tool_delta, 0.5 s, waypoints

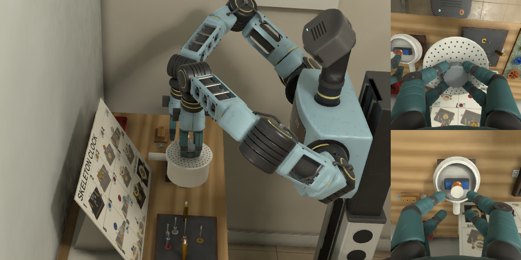R 17 1061 1428, 0 100 0, -1 0 -100, 34, tips 18 -25 131, 19 25 131, -19 25 131, -19 -25 131. L 45 967 1233, 0 100 0, 5 0 -100, 19, tips 19 17 130, 19 -18 130, -19 -18 130, -19 18 130. Base. Camera 1214, 4 59 80, 100 -6 0

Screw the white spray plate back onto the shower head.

R451411480500500500499t500500500i500500500m500500500r500500500 L501388503499500511485t498476489i503542470m503543468r503457466 B500500500
